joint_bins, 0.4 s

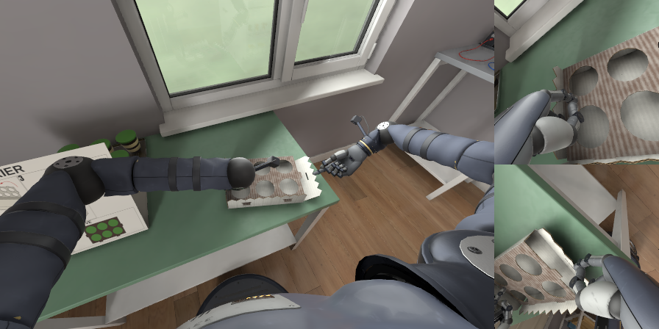R joints 57 72 -84 72 140 -78 61, 434 -363 839, -14 99 -4, 4 -3 -100, 0, tips 33 78 95, 30 104 123, 5 40 64, -10 37 59, -22 38 54. L joints 73 7 -100 102 45 -91 110, 435 -62 802, -16 -4 -99, -97 -19 16, 0, tips 33 -78 95, 29 -110 121, 6 -40 64, -10 -38 59, -22 -37 55. Torso joints 660. Head -14 53. Camera 120 -19 1364, 59 -15 -79, -24 -97 0

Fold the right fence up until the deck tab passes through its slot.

162 134 123 188 54 143 221 0 128 128 128 128 128 128 128 128 128 128 128 128 128 128 128 128 128 128 128 128 128 128 0 128 128 128 128 128 128 128 128 128 128 128 128 128 128 128 128 128 128
